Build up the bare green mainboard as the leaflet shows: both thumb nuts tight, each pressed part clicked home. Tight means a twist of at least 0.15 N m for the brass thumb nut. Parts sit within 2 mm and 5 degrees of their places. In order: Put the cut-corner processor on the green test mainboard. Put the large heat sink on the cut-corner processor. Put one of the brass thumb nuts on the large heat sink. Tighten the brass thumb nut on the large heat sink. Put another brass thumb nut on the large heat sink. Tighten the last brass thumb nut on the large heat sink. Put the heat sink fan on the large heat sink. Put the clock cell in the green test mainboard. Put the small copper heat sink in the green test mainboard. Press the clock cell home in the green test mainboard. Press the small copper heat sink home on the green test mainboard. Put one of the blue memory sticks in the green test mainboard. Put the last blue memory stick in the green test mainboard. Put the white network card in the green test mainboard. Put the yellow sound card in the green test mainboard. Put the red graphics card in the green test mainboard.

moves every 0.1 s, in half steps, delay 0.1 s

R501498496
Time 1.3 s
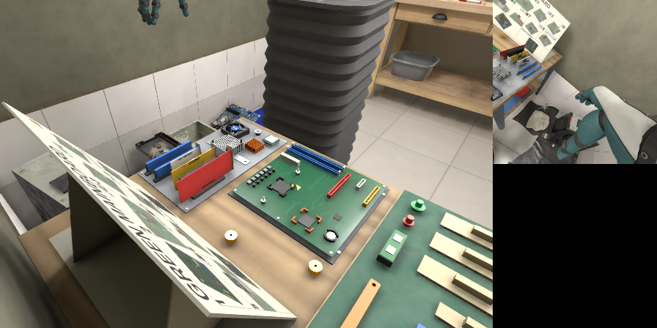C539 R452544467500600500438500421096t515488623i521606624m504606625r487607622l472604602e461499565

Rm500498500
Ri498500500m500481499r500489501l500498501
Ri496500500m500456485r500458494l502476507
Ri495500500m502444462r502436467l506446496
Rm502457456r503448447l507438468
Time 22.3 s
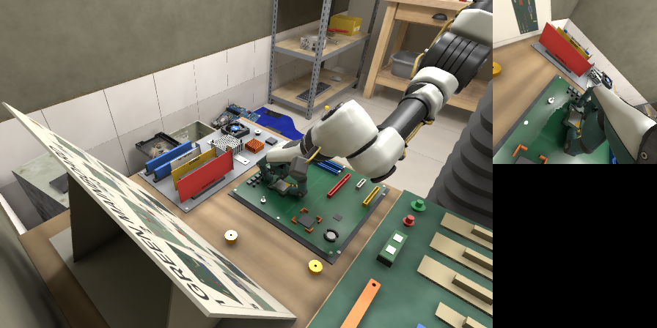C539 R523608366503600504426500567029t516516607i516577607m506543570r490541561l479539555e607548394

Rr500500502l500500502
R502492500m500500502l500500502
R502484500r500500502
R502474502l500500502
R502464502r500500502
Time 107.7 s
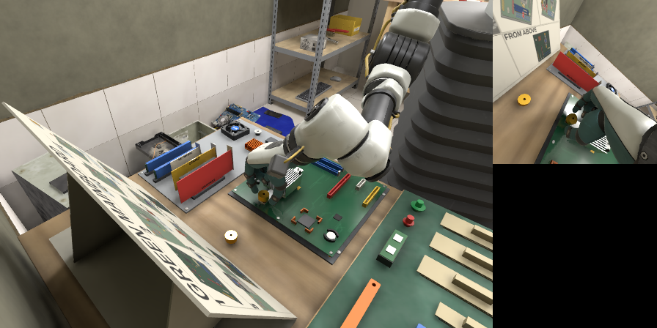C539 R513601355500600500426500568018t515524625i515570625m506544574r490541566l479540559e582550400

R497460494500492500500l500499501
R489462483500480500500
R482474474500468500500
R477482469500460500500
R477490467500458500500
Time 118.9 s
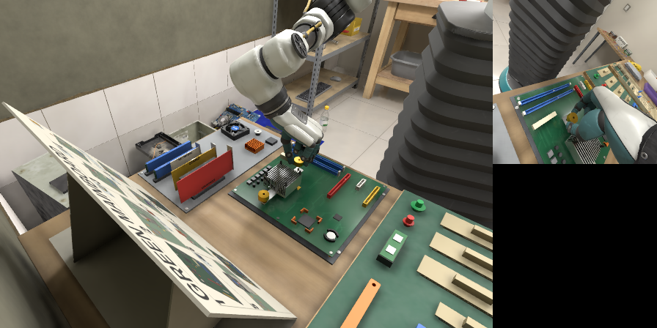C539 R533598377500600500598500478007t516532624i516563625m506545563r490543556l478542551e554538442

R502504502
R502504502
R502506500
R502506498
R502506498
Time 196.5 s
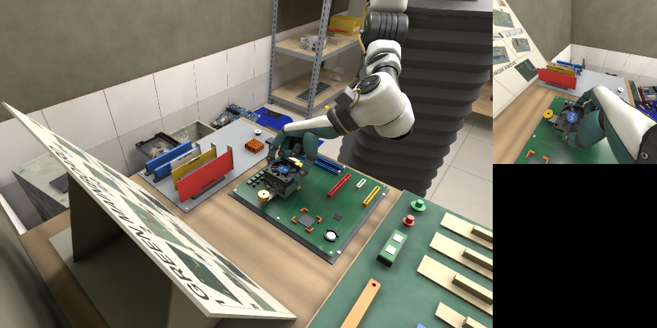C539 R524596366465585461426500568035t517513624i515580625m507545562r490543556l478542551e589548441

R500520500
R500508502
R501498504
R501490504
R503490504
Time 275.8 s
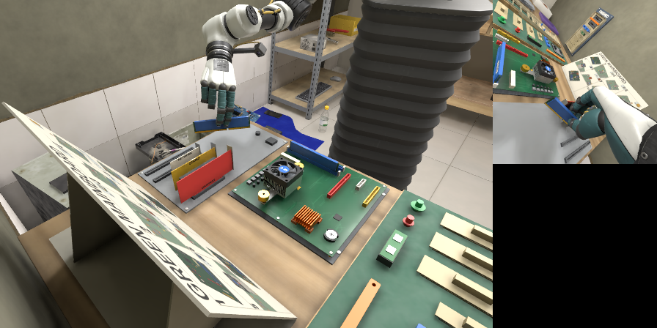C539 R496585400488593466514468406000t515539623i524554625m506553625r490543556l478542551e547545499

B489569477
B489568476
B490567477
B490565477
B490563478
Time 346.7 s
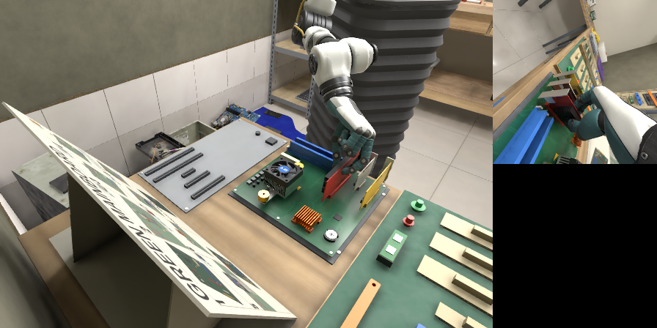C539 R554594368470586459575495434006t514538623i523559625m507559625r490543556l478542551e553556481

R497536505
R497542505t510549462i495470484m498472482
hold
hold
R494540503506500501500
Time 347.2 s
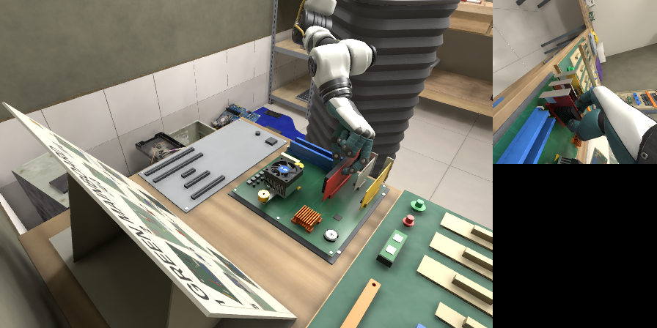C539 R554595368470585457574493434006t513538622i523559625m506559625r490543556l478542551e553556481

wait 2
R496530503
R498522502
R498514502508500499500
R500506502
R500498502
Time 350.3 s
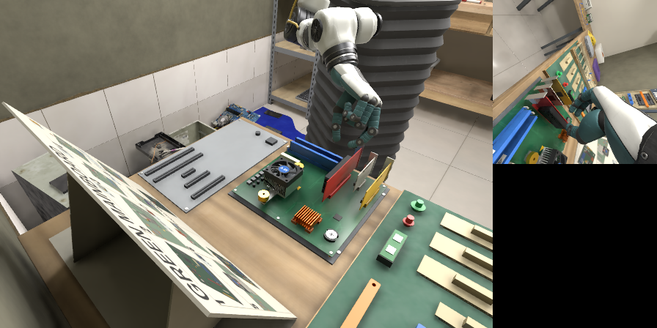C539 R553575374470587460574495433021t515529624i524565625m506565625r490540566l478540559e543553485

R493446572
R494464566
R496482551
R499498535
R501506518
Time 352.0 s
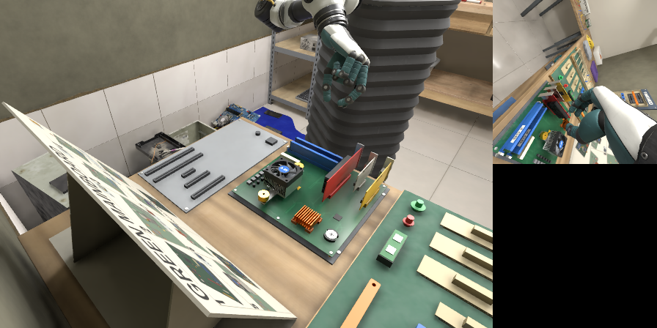C539 R551566390470587460574495433021t515529624i524565625m506565625r490540566l479539559e527546498

hold
hold
hold
hold
hold
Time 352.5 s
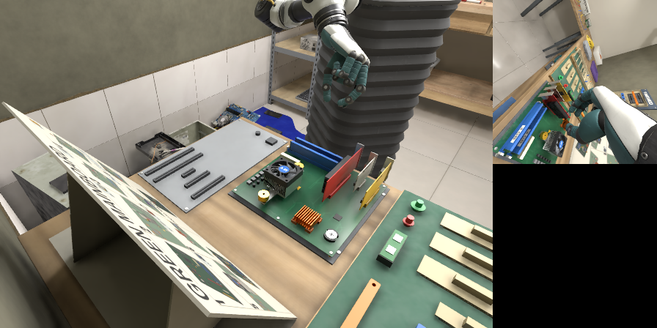C539 R551566390470587460574495433021t515529624i524565625m506565625r490540566l479539559e527546498

done
